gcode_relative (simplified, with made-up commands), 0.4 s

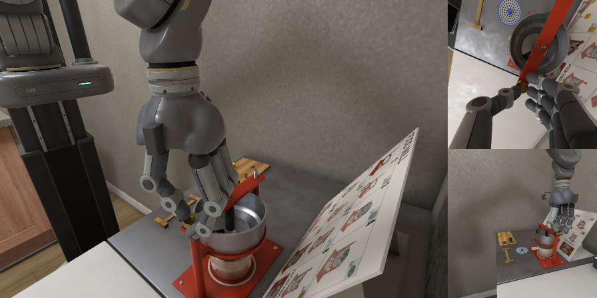R 691 73 201, 0 0 -100, 87 50 0, 9, tips 0 -14 172, 30 16 177, 0 18 178, -30 18 177. Base. Camera 943 -73 426, -69 59 -41, 67 74 -5

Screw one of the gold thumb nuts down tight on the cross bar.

G91 G1 X-0.1 Y1.1 Z-0.7 A0.2 B-0.5 C-48.8 S11.2
M100 (thumb) 0.0 -0.2 0.1
M100 (ring) 0.0 -1.1 0.4
